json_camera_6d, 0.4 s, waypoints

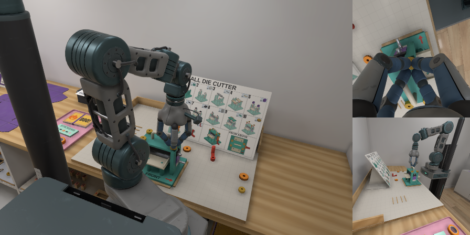R -10 85 864, -4 85 53, -100 -2 -5, 9, tips 0 -14 157, 14 0 158, 0 14 158, -13 0 157. Base. Camera 711, 5 -85 -52
{"arm": {"position": [-0.010, 0.085, 0.864], "rotation": [0.034, 0.527, -0.849, -0.999, -0.016, -0.050], "gripper": 0.009, "thumb": [0.000, -0.014, 0.157], "index": [0.014, 0.000, 0.158], "middle": [0.000, 0.014, 0.158], "ring": [-0.013, 0.000, 0.157]}, "base": [0.000, 0.000, 0.000]}

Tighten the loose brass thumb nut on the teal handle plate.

{"arm": {"position": [-0.010, 0.092, 0.869], "rotation": [0.506, 0.468, -0.724, -0.862, 0.240, -0.447], "gripper": 0.010, "thumb": [0.000, -0.014, 0.158], "index": [0.014, 0.000, 0.158], "middle": [0.000, 0.014, 0.157], "ring": [-0.013, 0.000, 0.158]}, "base": [0.000, 0.000, 0.000]}
